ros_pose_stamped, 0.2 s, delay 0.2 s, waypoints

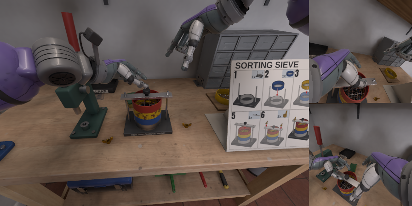R 528 -89 279, -10 47 -87, 98 20 0, 71, tips 15 -12 123, 15 105 124, 6 43 74, -10 40 66. L 548 4 203, 5 -81 -58, -100 -7 0, 28, tips 15 -17 125, 15 -76 126, 6 -43 74, -10 -40 66. Base. Head -4 38. Camera 190 -6 385, 79 -6 -61, -7 -100 0
right_pose: {position: {x: 0.5278, y: -0.0893, z: 0.2792}, orientation: {x: -0.611, y: -0.751, z: -0.158, w: 0.194}}
right_gripper: {position: 0.0714}
right_thumb: {thumb_x: 0.0151, thumb_y: -0.0121, thumb_z: 0.1230}
right_index: {index_x: 0.0147, index_y: 0.1050, index_z: 0.1239}
right_middle: {middle_x: 0.0059, middle_y: 0.0435, middle_z: 0.0740}
right_ring: {ring_x: -0.0100, ring_y: 0.0404, ring_z: 0.0659}
left_pose: {position: {x: 0.5476, y: 0.0036, z: 0.2030}, orientation: {x: 0.650, y: -0.608, z: 0.333, w: 0.313}}
left_gripper: {position: 0.0277}
left_thumb: {thumb_x: 0.0148, thumb_y: -0.0170, thumb_z: 0.1246}
left_index: {index_x: 0.0150, index_y: -0.0760, index_z: 0.1255}
left_middle: {middle_x: 0.0059, middle_y: -0.0434, middle_z: 0.0738}
left_ring: {ring_x: -0.0097, ring_y: -0.0404, ring_z: 0.0656}
base: {forward: 0.0000, left: 0.0000, turn_left: 0.000}
head: {pan: -0.070, tilt: 0.655}

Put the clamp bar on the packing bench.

right_pose: {position: {x: 0.5275, y: -0.0896, z: 0.2786}, orientation: {x: -0.612, y: -0.751, z: -0.156, w: 0.193}}
right_gripper: {position: 0.0718}
right_thumb: {thumb_x: 0.0147, thumb_y: -0.0118, thumb_z: 0.1236}
right_index: {index_x: 0.0147, index_y: 0.1053, index_z: 0.1239}
right_middle: {middle_x: 0.0059, middle_y: 0.0435, middle_z: 0.0741}
right_ring: {ring_x: -0.0100, ring_y: 0.0404, ring_z: 0.0660}
left_pose: {position: {x: 0.5490, y: 0.0013, z: 0.2017}, orientation: {x: 0.649, y: -0.605, z: 0.336, w: 0.314}}
left_gripper: {position: 0.0276}
left_thumb: {thumb_x: 0.0149, thumb_y: -0.0171, thumb_z: 0.1246}
left_index: {index_x: 0.0147, index_y: -0.0759, index_z: 0.1255}
left_middle: {middle_x: 0.0058, middle_y: -0.0437, middle_z: 0.0739}
left_ring: {ring_x: -0.0098, ring_y: -0.0411, ring_z: 0.0649}
base: {forward: -0.0008, left: -0.0001, turn_left: 0.000}
head: {pan: -0.054, tilt: 0.659}
